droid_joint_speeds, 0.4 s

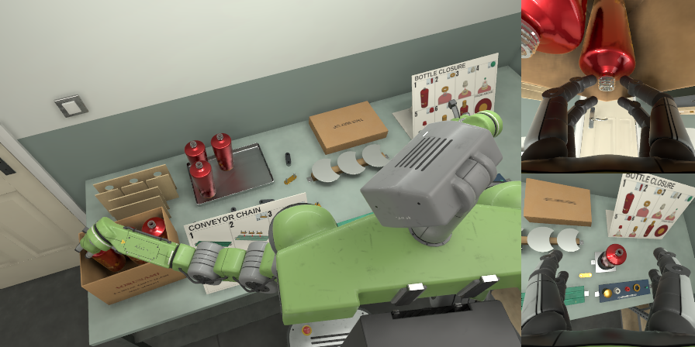R joints 25 -32 96 64 42 -105 88, 553 -374 360, 64 -14 -75, 13 -95 29, 126, tips 18 -74 147, 18 74 147, -18 74 147, -18 -74 147. L joints 70 34 19 51 29 -76 -80, 358 860 213, 33 56 -76, -86 51 -1, 32, tips 18 24 147, 18 -24 146, -18 -24 147, -18 24 146. Torso joints 769. Base. Camera -209 272 1297, 58 -1 -82, -9 -99 -6

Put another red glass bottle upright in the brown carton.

[0.00, 0.00, 0.00, 0.00, 0.00, 0.00, 0.00, 0.00, 0.000, 0.000, 0.000, 0.000, 0.000, 0.000, 0.000, 0.000, 0.000, 0.000, 0.000, 0.000, -0.01, 0.06, -0.03, -0.05, -0.02, 0.03, -0.01, 0.84, 0.000, -0.016, 0.000, 0.000, 0.014, 0.000, 0.000, 0.013, 0.000, 0.000, -0.012, 0.000, 0.000, 0.000, 0.000, 0.000]
